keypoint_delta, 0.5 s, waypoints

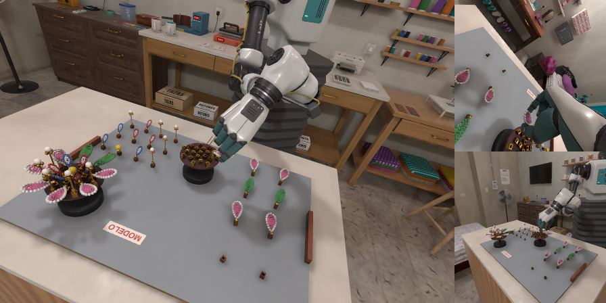R 53 322 416, -31 94 15, -42 1 -91, 13, tips 15 27 124, 15 65 125, 6 44 71, -10 41 63, -21 40 57. Base. Camera 475, 10 60 79, 99 -16 0

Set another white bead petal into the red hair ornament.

R485523521513501503515501532t500504499i500497499m500500500r500500500l500500500 B500500500
